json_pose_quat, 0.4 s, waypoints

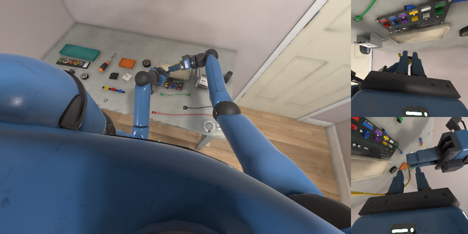R 591 241 155, -22 86 -47, -78 13 61, 33. L 562 269 128, 78 -14 -61, 29 94 16, 13. Camera 85 21 721, 37 15 -92, 37 -93 0
{"right": {"position": [0.591, 0.241, 0.155], "rotation": [0.144, -0.433, 0.739, 0.496], "gripper": 0.033}, "left": {"position": [0.562, 0.269, 0.128], "rotation": [0.444, 0.169, 0.880, 0.008], "gripper": 0.013}}

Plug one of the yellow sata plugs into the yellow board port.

{"right": {"position": [0.587, 0.258, 0.146], "rotation": [0.147, -0.434, 0.738, 0.496], "gripper": 0.022}, "left": {"gripper": 0.000}}
